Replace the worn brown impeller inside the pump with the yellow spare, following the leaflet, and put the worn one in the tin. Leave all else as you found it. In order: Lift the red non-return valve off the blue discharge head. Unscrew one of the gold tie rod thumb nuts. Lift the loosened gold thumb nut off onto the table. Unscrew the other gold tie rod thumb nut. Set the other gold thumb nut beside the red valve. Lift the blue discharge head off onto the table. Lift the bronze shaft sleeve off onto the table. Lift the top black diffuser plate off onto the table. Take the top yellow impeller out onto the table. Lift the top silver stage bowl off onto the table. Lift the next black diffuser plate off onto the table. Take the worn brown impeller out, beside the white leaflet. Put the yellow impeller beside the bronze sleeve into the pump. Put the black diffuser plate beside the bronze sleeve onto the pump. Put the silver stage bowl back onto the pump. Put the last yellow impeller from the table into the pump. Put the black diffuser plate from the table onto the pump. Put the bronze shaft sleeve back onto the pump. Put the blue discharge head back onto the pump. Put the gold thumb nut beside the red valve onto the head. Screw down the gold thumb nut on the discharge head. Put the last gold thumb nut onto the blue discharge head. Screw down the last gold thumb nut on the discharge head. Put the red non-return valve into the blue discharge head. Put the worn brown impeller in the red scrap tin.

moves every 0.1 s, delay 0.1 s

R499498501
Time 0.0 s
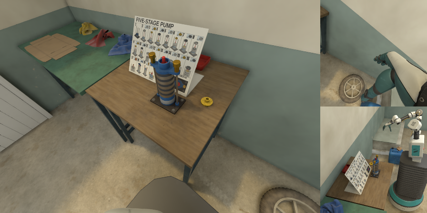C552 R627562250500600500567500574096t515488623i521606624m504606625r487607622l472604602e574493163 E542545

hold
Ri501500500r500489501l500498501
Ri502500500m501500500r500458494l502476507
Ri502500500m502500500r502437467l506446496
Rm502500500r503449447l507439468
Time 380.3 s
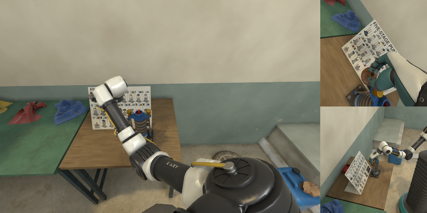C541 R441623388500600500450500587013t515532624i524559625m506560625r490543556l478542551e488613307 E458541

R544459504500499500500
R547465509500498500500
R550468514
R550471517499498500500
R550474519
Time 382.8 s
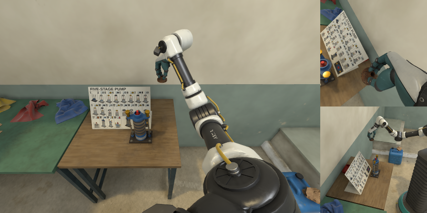C541 R503588410500600500443500582013t515532624i524560625m506560625r490543556l478542551e540592336 E458541

B491475516
B491471517
B491467519
B491465523
B490465525
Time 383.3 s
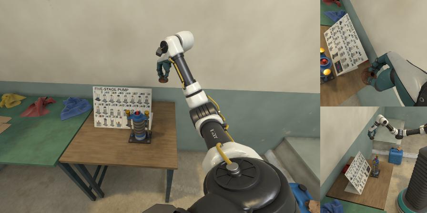C540 R506586417501600501443499582013t515532624i524560625m506560625r490543556l478542551e544592347 E458541

B490465526
B489464527
R489487484502500499500 B486463527
B483463527
B482462527
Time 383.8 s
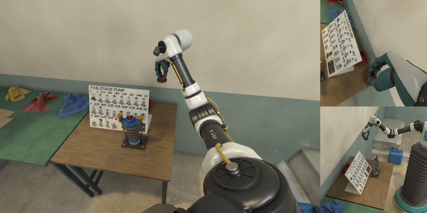C542 R502589409500600500444500583013t515532624i524560625m506560625r490543556l478542551e541592334 E458541

B483460527
R503502504 B483457529
B484455530
B485455530
B485455530
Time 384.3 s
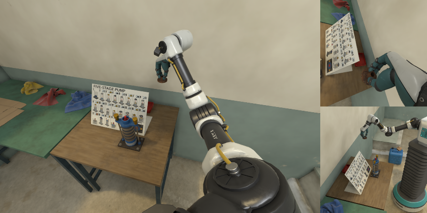C541 R503589411500600500444500583013t515532624i524560625m506560625r490543556l478542551e539592334 E458541

B484455530
B484456530
B485457529
B485458529
B485458528
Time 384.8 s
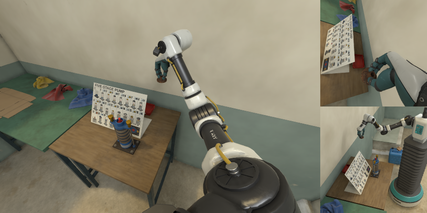C541 R502588410500600500444500583013t515532624i524560625m506560625r490543556l478542551e539592335 E458541

B486459528
B487461526
B487463525
B487465524
B487466524
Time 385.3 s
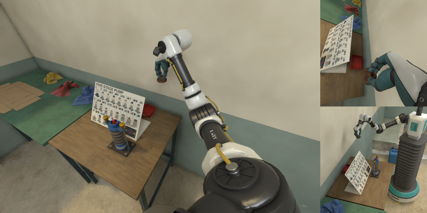C542 R502589410500600500444500583013t515532624i524560625m506560625r490543556l478542551e539592334 E458541

B488468522
B489470520
B490473518
B491476517
B492478515
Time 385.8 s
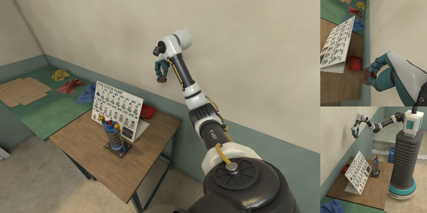C542 R502589410500600500444500583013t515532624i524560625m506560625r490543556l478542551e539592335 E458541

B493480513
B494483511
B495487510
B496490507
B497492505
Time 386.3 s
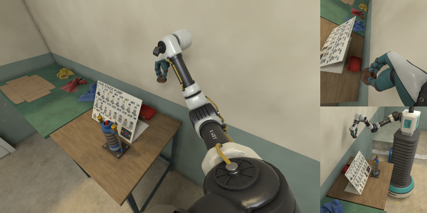C542 R502589410500600500444500583013t515532624i524560625m506560625r490543556l478542551e539592335 E458541

B499495503
hold
hold
hold
hold
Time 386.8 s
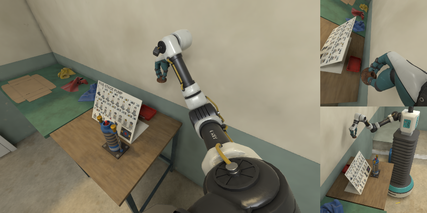C542 R502588410500600500444500583013t515532624i524560625m506560625r490543556l478542551e540592335 E458541

hold
hold
R500499498
R499502498e501504500
R499507498e501509500
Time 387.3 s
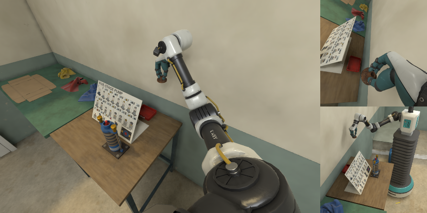C542 R502589410500600500444500583013t515532624i524560625m506560625r490543556l478542551e540592336 E458541

R499513498e502514501
R500516498e502518501
R500519499t502516495i498490497e503521501
R500524499e504524500
R500524499e505524500
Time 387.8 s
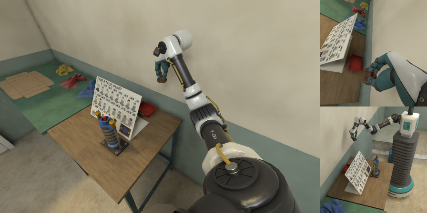C542 R503589410500600500444500583013t515532624i524559625m506560625r490543556l478542551e541591335 E458541

R500523498e505524501
R499522498e504524501
R499521498500500500500e503523501
R500521498e504522502
R500521498e504522502
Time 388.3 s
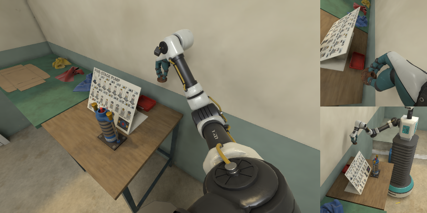C543 R504590408500600500444500583013t515532624i524559625m506560625r490543556l478542551e544592333 E458541

R500520499e504522502
R500520499e504522502
R500521498e505523502
R499523498e506524502
R500521499500500500500e505522503
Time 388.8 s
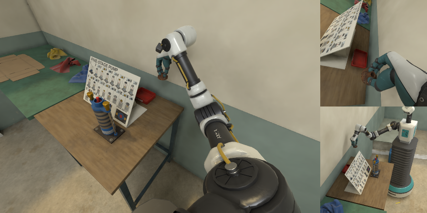C544 R507589405500600500444500583013t515532624i524559625m506560625r490543556l478542551e548591331 E458541

R500521499e505522502
R500521498e507522502
R500523498e508523502
R500523498e507522503
R499523498e508522502
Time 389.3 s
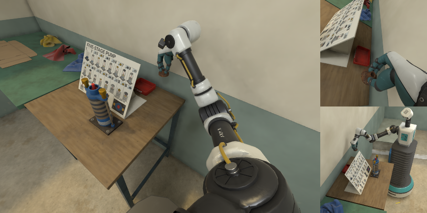C546 R510589401501600500444501583013t515532624i524559625m506560625r490543556l478542551e555590329 E458541

R500521499500500500500e508521502
R500522499e509520502
R500520499e509519502
R500519498e510518502
R500519498e511517502
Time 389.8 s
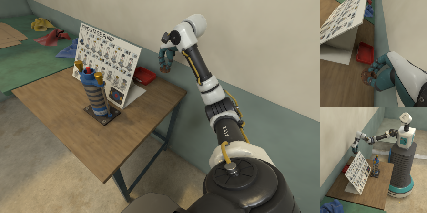C548 R515587397501600499444501583013t515532624i524559625m506560625r490543556l478542551e563587325 E458541

R500520498e512516502
R500519498e513515502
R500516498e512514502
R500512498e510512503
R500507498e508507502
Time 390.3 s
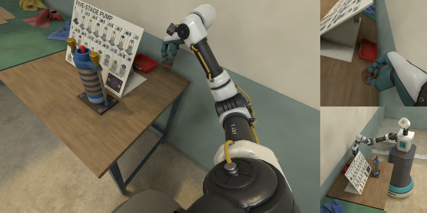C550 R521583390500600499445501583013t515532624i524559625m506560625r490543556l478542551e575581320 E458541

Rt503517495i497490496m500494498e507503501
R501497498501500501500
hold
hold
hold
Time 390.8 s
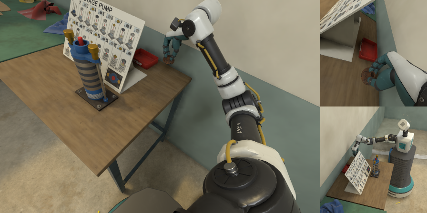C551 R522581389500600500445500583013t515532624i523560625m507560625r490543556l478542551e579578319 E458541

hold
R494502507501498501500
R489506516503495502500
R482511526504492503500
R478512531505490503500
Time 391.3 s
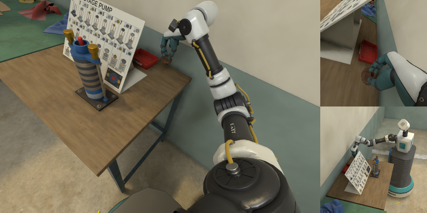C551 R518584396497600503440496580013t515532624i523560625m507560625r490543556l478542551e569584321 E458541

R475513534505489504500
R475513535506489505500
R475514533506489505500
R475514531506491504500
R474514528504495502500
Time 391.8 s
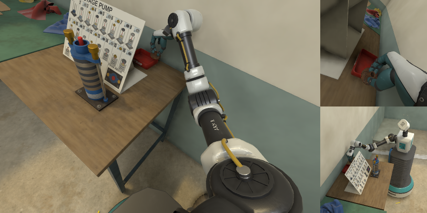C551 R507590411489599509428486568013t515532624i523560625m507560625r490543556l478542551e551587326 E458541

R473514525
R472515522
R473517519501500500500
R480521513
R488525507t501517494m499493497
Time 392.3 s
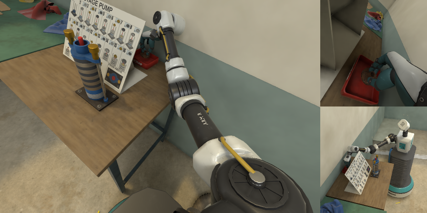C551 R494599424487599511426483565013t515532624i523560625m507560625r490543556l478542551e531581329 E458541

R496521503
R499514500
R500505499
hold
hold
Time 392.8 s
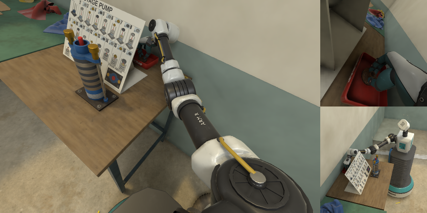C551 R491607426487599511426483565013t514532624i523560625m506561625r490543556l478542551e528581329 E458541

hold
hold
Rt501508498i499495499m500496499
Rt500499500i500499500m500499500
Rt500498500i500502500m500502500
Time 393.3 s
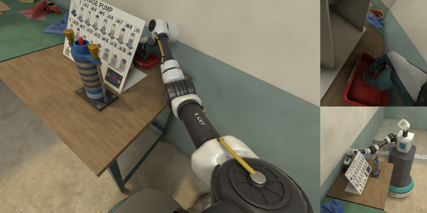C551 R491607426487599511426483565014t514532624i523561626m506561626r490543556l478542551e528581329 E458541

R500499498t500496500i500504499m500504499
Rt500490500i500512499m500511499r500499502l500499501
Rt501488501i500512500m500511500r500496504l501497503
Rt501488500i500507500m500507500r500499505l500499504
Rt501491500r500499503l501499503
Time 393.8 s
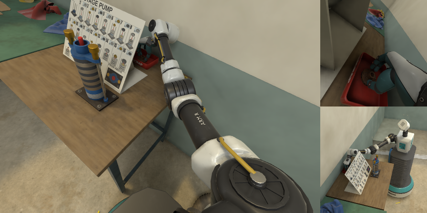C551 R491607426487599511426483565035t514523624i523572625m506572625r490541558l478540553e528581329 E458541

R501494497t501493500r500501504l501499505
R502484497t500502500
R507474493t500505500r500501503l500500504
R514469487r500500502l500500502
R523470480
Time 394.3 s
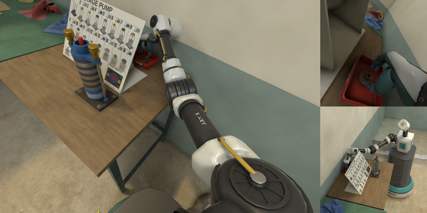C551 R493601424487598511426483565039t515519624i523573625m506573625r490542564l478539559e529580329 E458541

R531474475r500499501
R534478470499502499500r500499501
R533480465497505498500
R529481462495508497500r500499501
R527482460494510496500
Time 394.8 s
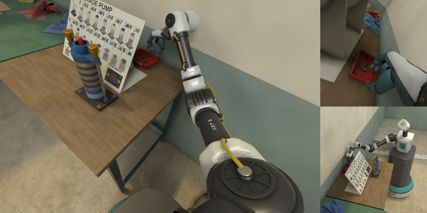C551 R508590411490599510429485569037t515521624i523573625m506573625r490541566l479539559e548587326 E458541

R526483460494511495500
R526483460494512495500
R523485464494511496500
R518488472495508497500
R511492482496505498500
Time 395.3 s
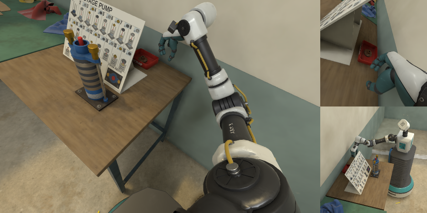C551 R520583392499600503442497581037t515521624i523573625m506573625r490540566l479539559e572583320 E458541

R505495491
hold
hold
hold
hold
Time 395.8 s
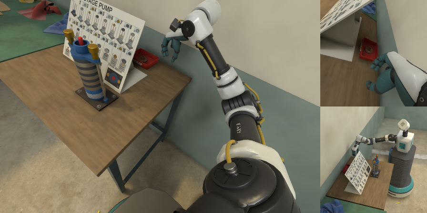C551 R522582389500600500445500583037t515521624i523573625m506573625r490540566l479539559e579579318 E458541

hold
hold
hold
hold
hold
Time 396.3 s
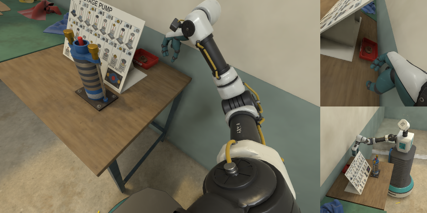C551 R522581389500600500444500583037t515521624i523573625m506573625r490540566l479539559e579579318 E458541

done
